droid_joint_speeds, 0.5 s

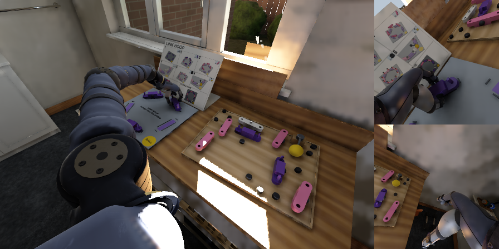R joints 111 36 -79 112 78 -96 74, 500 -97 1061, 0 0 -100, 100 0 0, 96, tips 15 -12 123, 21 106 124, 4 106 125, -13 107 122, -28 104 102. L joints 86 83 -113 47 149 -50 -70, 450 716 766, 4 -2 -100, -98 17 -5, 33, tips 14 -23 124, 23 -71 125, 6 -72 125, -10 -43 56, -22 -42 51. Torso joints 566. Head 56 43. Camera 97 68 1283, 41 60 -68, 83 -56 0

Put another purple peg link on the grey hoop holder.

[0.00, 0.00, 0.00, 0.00, 0.00, 0.00, 0.00, 0.00, 0.000, 0.000, 0.000, 0.000, 0.000, 0.000, 0.000, 0.000, 0.000, 0.000, 0.000, 0.000, 0.000, 0.000, 0.000, 0.04, -0.02, -0.01, 0.02, -0.14, 0.00, 0.10, 0.80, -0.001, 0.020, 0.005, 0.002, -0.011, 0.004, 0.000, -0.008, 0.003, 0.000, 0.000, 0.000, 0.000, 0.000, 0.000, 0.000, 0.00, 0.00]
